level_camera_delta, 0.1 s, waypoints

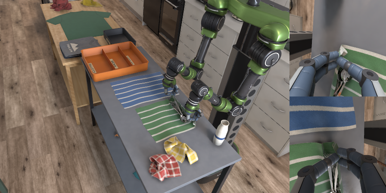R 241 1011 1209, 32 94 15, 86 -35 37, 0, tips 0 -6 143, 12 7 145, -12 7 145. L 353 1012 983, 32 94 15, -79 35 -50, 0, tips 0 6 143, 12 -6 145, -12 -7 145. Base. Camera 1083, 4 65 76, 100 -5 0

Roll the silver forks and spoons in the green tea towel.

R486504494499500501500t500507496i500494498m500495498 L485503493499500502501t500494497i500505498m500506498 B500500500
